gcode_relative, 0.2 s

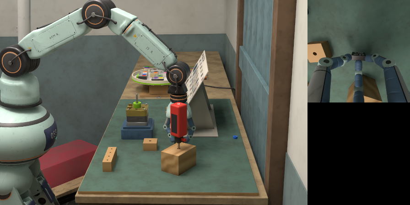R 589 -123 55, 0 0 -100, 82 -57 0, 20, tips 0 -28 146, 21 14 146, 0 -1 143. Base. Camera 611 -1722 693, -7 95 -29, 100 6 -2

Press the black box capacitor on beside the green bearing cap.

G91 G1 X-23.5 Y10.5 Z17.2 A0.0 B-0.1 C-8.2 S4.6
M100 (index) 0.9 -1.0 -0.6
